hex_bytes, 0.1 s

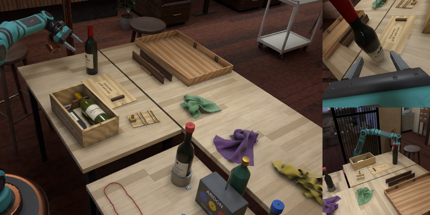R -421 888 1737, 81 57 -15, -27 13 -95, 76. Base. Camera 1063, 5 60 80, 100 -9 0

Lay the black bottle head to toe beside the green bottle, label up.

7FE7EF8398018067B94E3800800800
